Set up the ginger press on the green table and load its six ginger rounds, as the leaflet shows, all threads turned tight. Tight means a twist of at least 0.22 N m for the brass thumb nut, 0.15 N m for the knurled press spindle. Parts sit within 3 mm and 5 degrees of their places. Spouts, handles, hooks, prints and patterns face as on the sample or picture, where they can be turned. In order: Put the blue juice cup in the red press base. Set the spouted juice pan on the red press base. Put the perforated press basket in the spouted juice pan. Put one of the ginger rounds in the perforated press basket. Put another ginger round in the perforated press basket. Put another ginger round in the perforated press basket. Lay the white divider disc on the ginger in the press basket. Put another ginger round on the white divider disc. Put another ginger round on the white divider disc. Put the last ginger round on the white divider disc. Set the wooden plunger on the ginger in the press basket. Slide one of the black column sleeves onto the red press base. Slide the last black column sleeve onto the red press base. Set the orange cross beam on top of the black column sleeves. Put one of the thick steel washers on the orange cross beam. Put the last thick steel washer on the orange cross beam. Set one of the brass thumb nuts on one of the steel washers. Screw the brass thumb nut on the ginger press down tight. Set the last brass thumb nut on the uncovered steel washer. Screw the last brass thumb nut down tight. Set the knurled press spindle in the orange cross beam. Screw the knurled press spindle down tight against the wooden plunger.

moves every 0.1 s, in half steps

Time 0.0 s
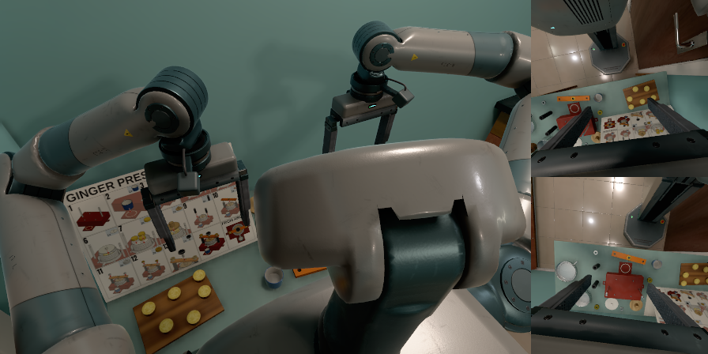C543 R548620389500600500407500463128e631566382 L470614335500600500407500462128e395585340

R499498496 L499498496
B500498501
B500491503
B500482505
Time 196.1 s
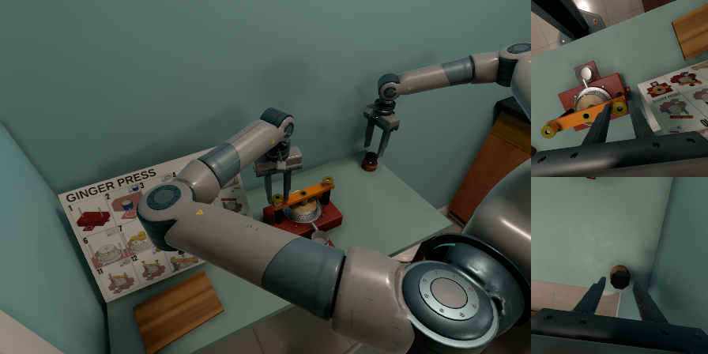C543 R598689485500600500457500590063e676596460 L503671408500600500406500467040e454604338

L499500496499372498500
L499498496500372500500
L499498498500372500500
L499498498500372500500
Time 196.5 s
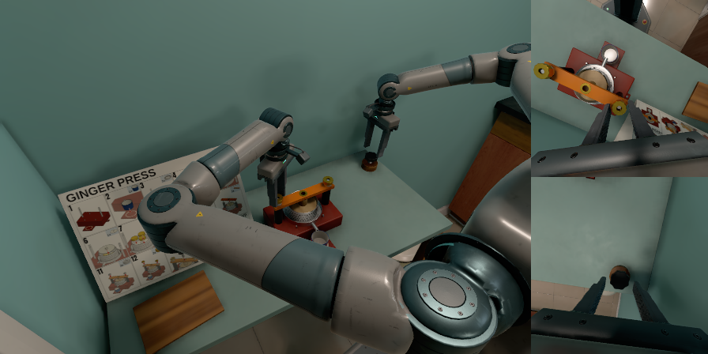C543 R598689485500600500457500590063e676596460 L502671408500600500458500409040e454606338

L501498497500372500500e501500502
L500498496500372500500
L501498497500372500500
L499500496500370500500
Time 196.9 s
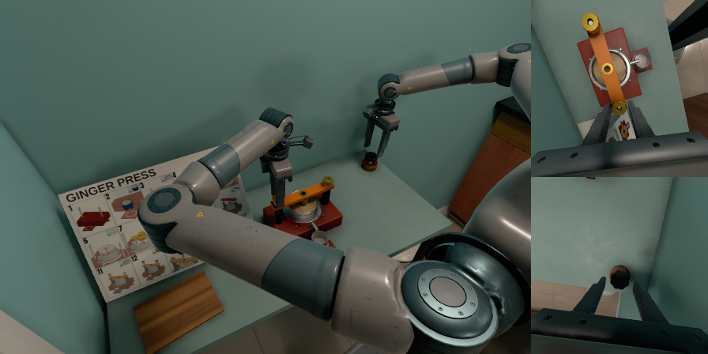C543 R598689485500600500457500590063e676596460 L502671408500600500536500407040e454606338

L499498498500370500500
L501498497500372500500
L501498497500372500500
L501500497500372500500e500506500
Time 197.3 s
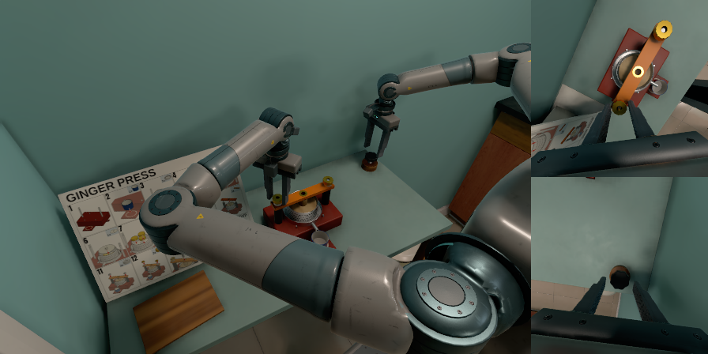C543 R598689485500600500457500590063e676596460 L502671408500600500592500462040e454607338

L500498496500372500500
L499498496500372500500
L499498496500372500500
L499500498500370500500
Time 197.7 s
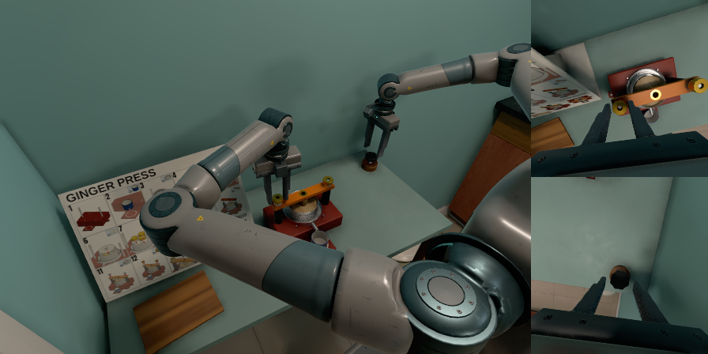C543 R598689485500600500457500590063e676596460 L502671408501600500592500540040e454608338

L501498497500370500500e501502502
L501498497500386500500
L501498497501462502500
L501498497501546502489
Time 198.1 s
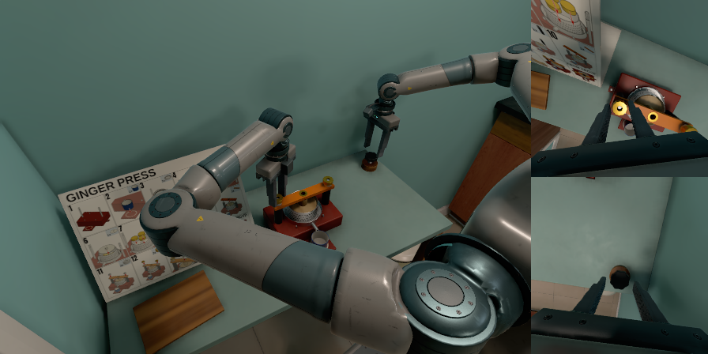C543 R598689485500600500457500590063e676596460 L502671408500600500562500579037e454609338

L501498497500604500500
L499498496500624500495
L499498496500628500500
L499498496500628500500
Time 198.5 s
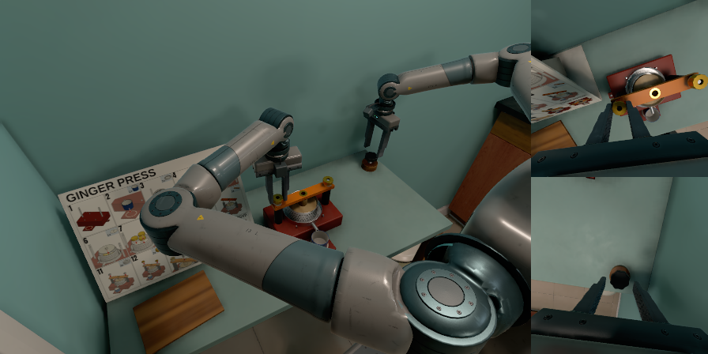C543 R598689485500600500457500590063e676596460 L502671408500600500599500515032e454608338

L499498496500628500500
L499498496500628500500e501490504
L499498496500630500500
L500498496500630500500
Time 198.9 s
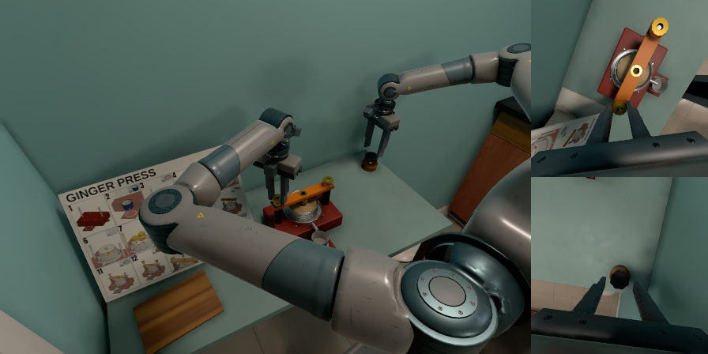C543 R598689485500600500457500590063e676596460 L502671408500600500580500439032e454607338

L500498496500628500500
L500498496500628500500
L500498496500628500500
L500498496500630500500
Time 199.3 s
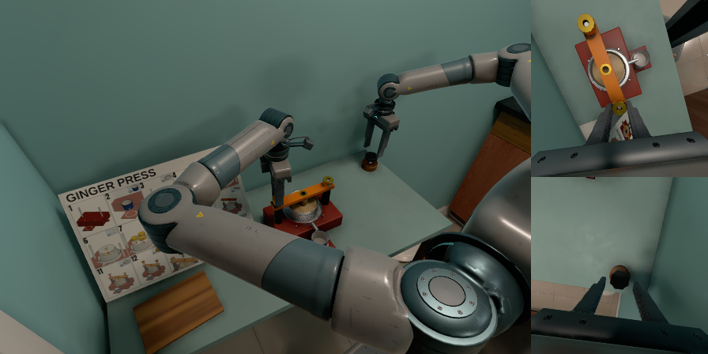C543 R598690485500600500457500590063e676596460 L502672408500600500512500401032e454606338

L500498496500628500500
L500498496500628500500
L500498496500628500500e501492504
L500498496500630500500
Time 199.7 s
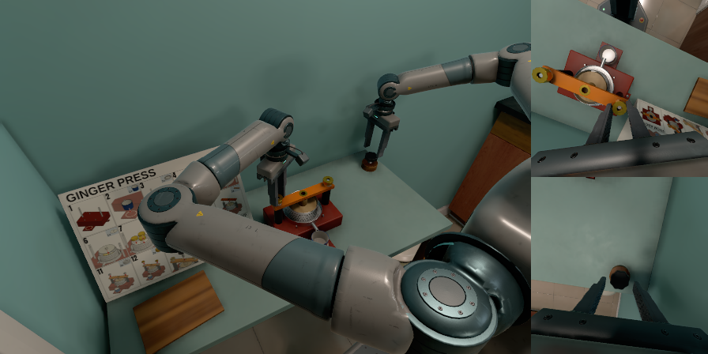C543 R598689485500600500457500590063e676596460 L502672408500600500437500422032e454606338

L500498496500630500500
L500498496500628500500
L500498496500628500500
L500498496500622500500
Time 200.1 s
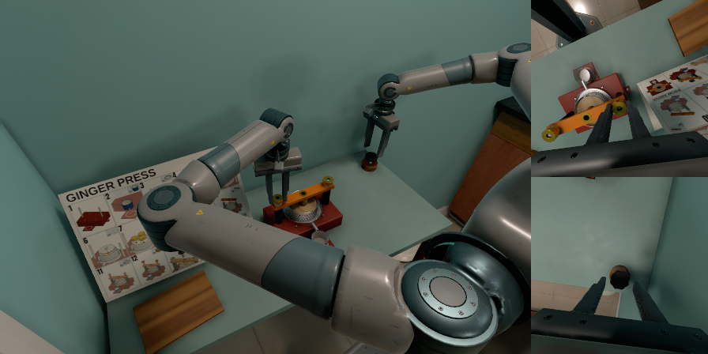C543 R598690485500600500457500590063e676596460 L502672408500600500400500492032e454605338

L500498496500584500500
L500498496500542500500
hold
hold
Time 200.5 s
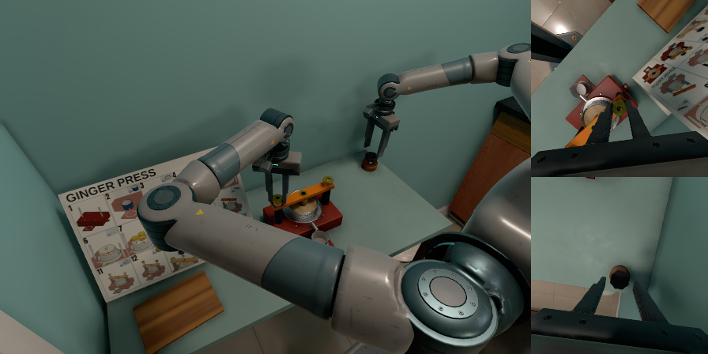C543 R598690485500600500457500590063e676596460 L502672408500600500402500519032e454605338

hold
L500498496500454500510
L500498496500410500508e501502502
L499498496499378498500
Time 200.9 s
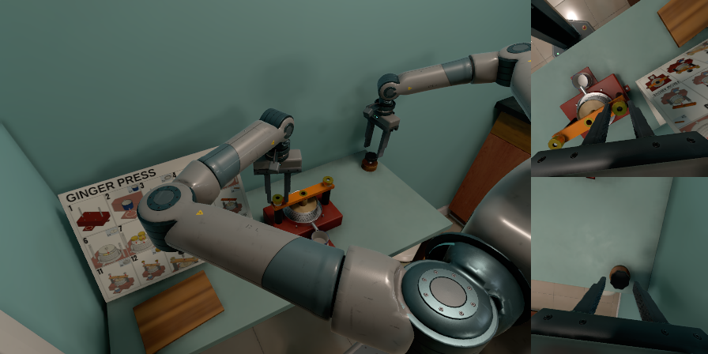C543 R598689485500600500457500590063e676596460 L502672408500600500401500486040e454605338

L499498498499372498500
L499498498500372500500
L501498497500372500500e501500502
L501498497500372500500
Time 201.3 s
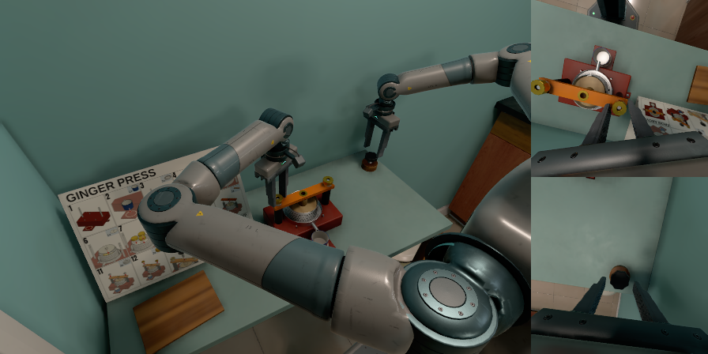C543 R598690485500600500457500590063e676596460 L502672408500600500441500419040e454605338

L501498497500370500500
L499498498500370500500
L499498496500372500500
L499498496500372500500
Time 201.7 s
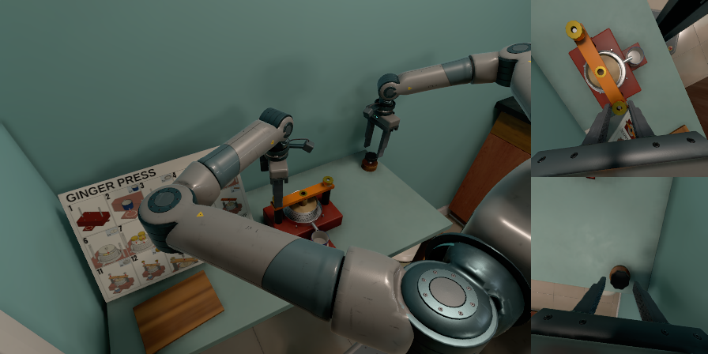C543 R598689485500600500457500590063e676596460 L502671408500600500517500402040e454606338

L500498496500372500500
L501500497500372500500
L501500497500372500500e501502502
L501498497500372500500
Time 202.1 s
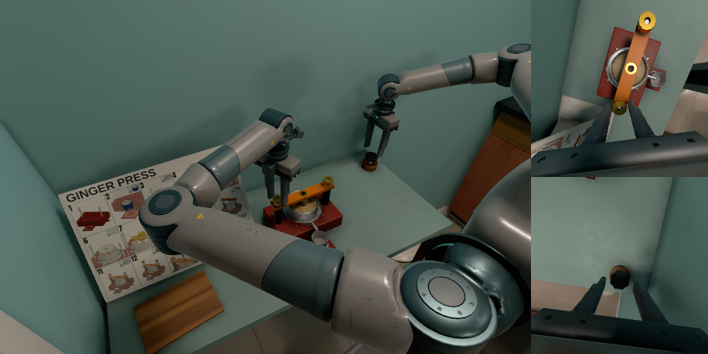C543 R598690485500600500457500590063e676596460 L502672408500600500583499444040e454607338

L499498498500372500500
L501498497500372500500
L500498496500370500500
L500498496500370500500
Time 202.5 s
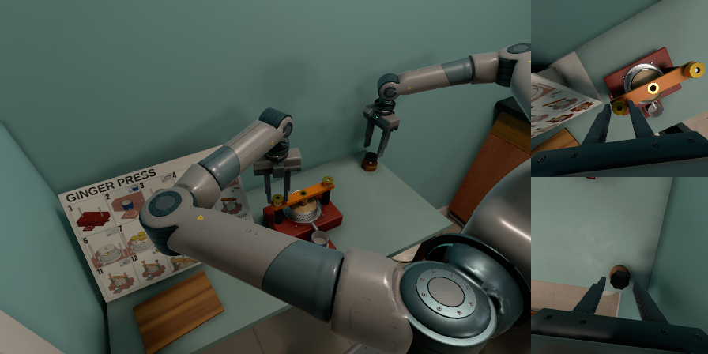C543 R598689485500600500457500590063e676596460 L502671408501600500598499521040e454608338

L499498496501372502500
L499498498501372502500
L499498498500386500500
L501498497500460500500
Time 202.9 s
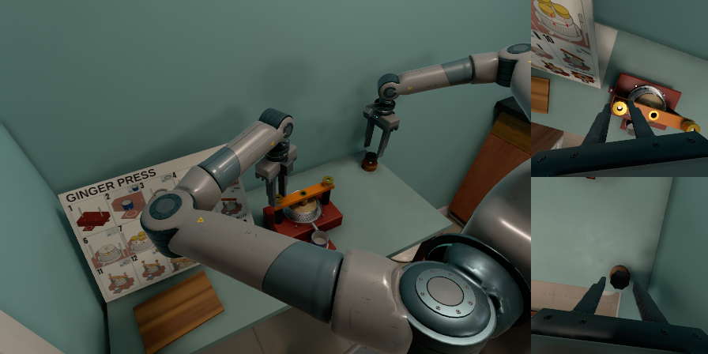C543 R598689485500600500457500590063e676596460 L502671408500600500558500582040e454610338

L501500497500546500489e501494504
L501500497500604500500
L499498498500624500500
L499498496500628500500
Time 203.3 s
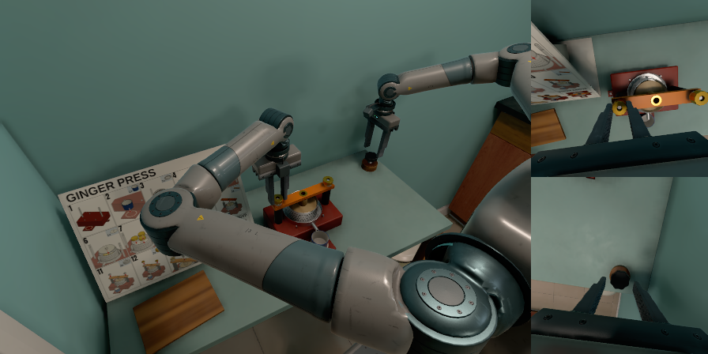C543 R598689485500600500457500590063e676596460 L502672408500600500594500535032e454608338

L499498496500630500500
L499498496500630500495
L499498496500628500500
L499498496500628500500e501492504
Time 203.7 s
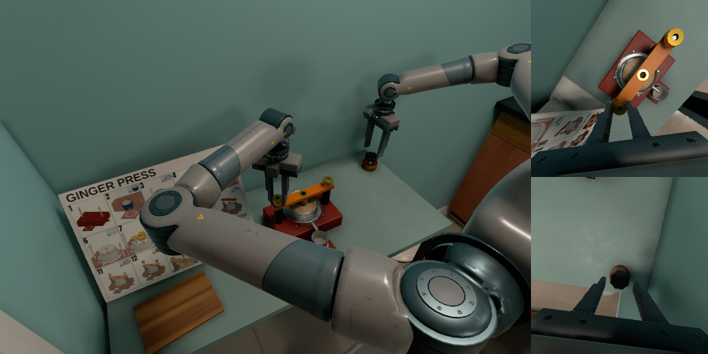C543 R598690485500600500457500590063e676596460 L502672408500600500590500457032e454608338

L500498496500628500500
L500498496500628500500
L500498496500628500500
L500498496500628500500
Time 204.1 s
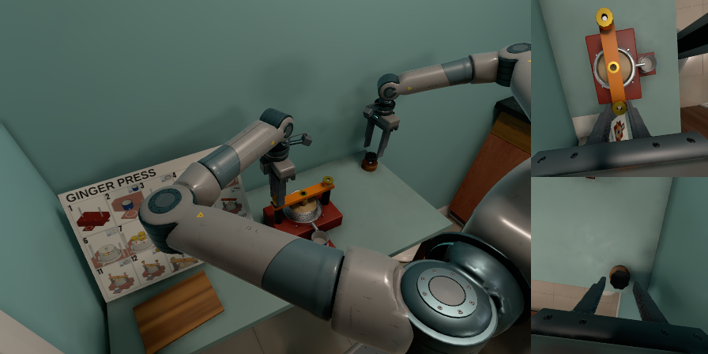C543 R598690485500600500457500590063e676596460 L502672408500600500532500405032e454607338

L500498496500630500500
L500498496500630500500
L500498496500628500500e501494504
L500498496500628500500
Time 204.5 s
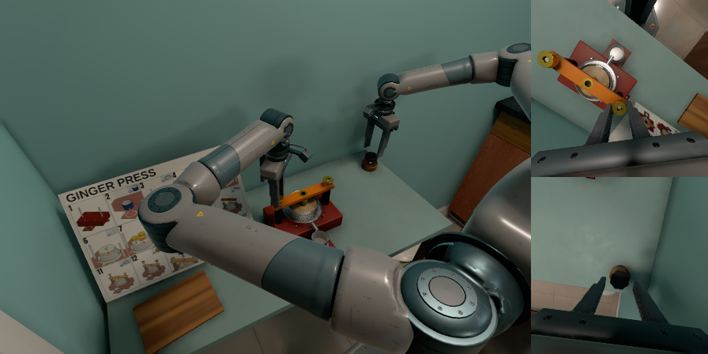C543 R598690485500600500457500590063e676596460 L502672408500600500454500411032e454606338

L500498496500628500500
L500498496500628500500
L500498496500628500500
L500498496500628500500
